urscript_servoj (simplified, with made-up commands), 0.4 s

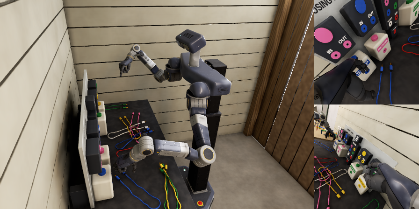R joints 82 68 -37 82 104 -102 -34, 407 -424 334, 13 32 -94, 77 56 30, 0, tips 33 78 94, 29 110 121, 6 41 64, -10 38 59, -22 37 54. L joints 74 60 -67 86 74 -75 -17, 506 365 146, -6 -10 -99, -93 36 2, 61, tips 15 -8 124, 23 -84 125, 6 -85 125, -10 -41 66, -22 -39 59. Torso joints 605. Base. Camera 567 1184 1014, -22 -83 -51, -97 24 2
right: servoj([1.4367, 1.1900, -0.6527, 1.4340, 1.8166, -1.7871, -0.5901])
right: rq_move(255)
right: set_thumb([0.033, 0.078, 0.094])
right: set_index([0.029, 0.110, 0.121])
right: set_middle([0.006, 0.041, 0.064])
right: set_ring([-0.010, 0.038, 0.059])
right: set_little([-0.022, 0.037, 0.054])
left: servoj([1.2910, 1.0499, -1.1687, 1.5085, 1.2929, -1.3170, -0.3005])
left: rq_move(93)
left: set_thumb([0.015, -0.008, 0.124])
left: set_index([0.023, -0.084, 0.125])
left: set_middle([0.006, -0.085, 0.125])
left: set_ring([-0.010, -0.041, 0.066])
left: set_little([-0.022, -0.039, 0.059])
set_torso([0.605])
set_base([0.000, 0.000, 0.0000])

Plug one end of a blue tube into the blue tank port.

right: servoj([1.4357, 1.2021, -0.6615, 1.3987, 1.8288, -1.7998, -0.6226])
right: set_thumb([0.033, 0.079, 0.095])
left: servoj([1.2430, 0.9889, -1.1977, 1.6203, 1.0445, -1.2398, 0.1422])
left: rq_move(137)
left: set_thumb([0.015, -0.017, 0.124])
left: set_index([0.023, -0.076, 0.125])
left: set_middle([0.006, -0.076, 0.125])
left: set_ring([-0.010, -0.041, 0.065])
left: set_little([-0.021, -0.039, 0.059])
set_base([0.000, 0.000, 0.0001])
